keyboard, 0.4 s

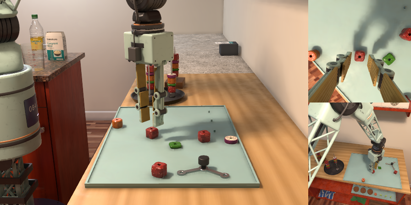R -19 351 995, 0 100 0, 68 0 -73, 46. Base. Camera 1308, -1 30 95, 100 3 0

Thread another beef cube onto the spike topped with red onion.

> d1 f29 e1
